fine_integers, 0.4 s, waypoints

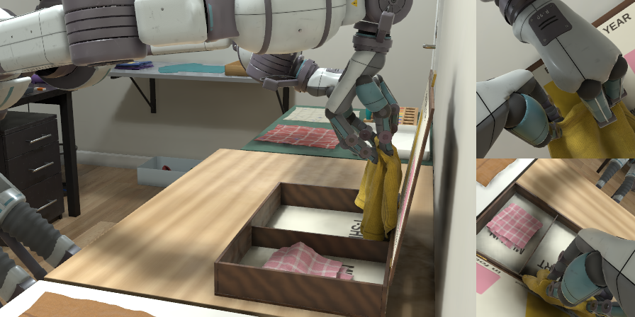R 937 -209 183, 51 0 -86, -86 -1 -51, 0, tips 23 45 154, 30 66 155, 7 64 154. L 936 -113 185, 52 0 -85, -85 -2 -52, 0, tips 18 -47 153, 31 -63 155, 6 -66 155. Base. Camera 998 -1203 438, -29 92 -27, 95 30 0
93744,-20874,18312,-19292,19140,-5309,0,2301,4494,15351,3014,6578,15490,663,6447,15371,93565,-11330,18528,-19287,18980,-5363,0,1795,-4683,15300,3070,-6312,15513,646,-6579,15509,0,0,0

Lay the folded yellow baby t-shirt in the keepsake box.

93198,-20927,16662,-19197,19052,-5442,0,2606,8454,13484,2838,3988,14192,676,5363,14744,93039,-11383,16878,-19197,18868,-5528,0,2623,-8551,13512,2837,-3684,14244,725,-5157,14715,2,0,1
